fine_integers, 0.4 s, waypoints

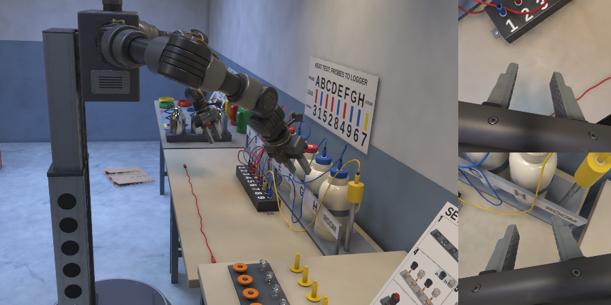R 581 -445 1022, 59 20 -78, 57 -79 23, 42. L 443 184 931, 39 -23 -89, -71 -69 -14, 42. Base. Camera 118 -1598 1460, 20 93 -31, 98 -20 5
58106,-44497,102248,27731,10121,10342,4238,44307,18408,93119,27464,-12195,7178,4238,0,0,0

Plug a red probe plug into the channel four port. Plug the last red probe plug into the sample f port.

48325,-48438,93917,24692,13862,5397,4238,39437,26302,91124,27495,-16540,1956,4238,0,2,2
